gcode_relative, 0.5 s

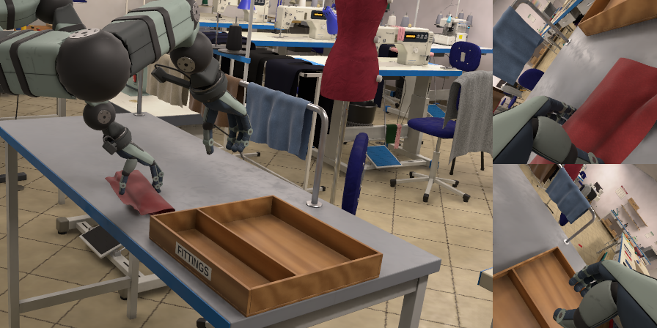R 477 -345 1037, 0 1 -100, 99 13 0, 38, tips 12 14 104, 18 65 105, 3 65 105, -11 66 102. L 500 -6 835, -1 -1 -100, -98 18 1, 73, tips 13 3 105, 18 -83 106, 3 -83 105, -11 -82 102. Base. Camera -175 -1245 1354, 59 75 -30, 80 -60 9

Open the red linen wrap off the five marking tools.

T1 G91 G1 X0.0 Y0.0 Z0.0 A0.0 B0.0 C0.0 S37.9
T2 G91 G1 X0.0 Y0.0 Z0.0 A0.0 B0.0 C0.0 S68.8
T2 M100 (thumb) -0.1 -3.1 0.1
T2 M100 (index) -0.1 3.8 -0.1
T2 M100 (middle) 0.0 4.0 0.0
T2 M100 (ring) 0.1 2.3 0.0
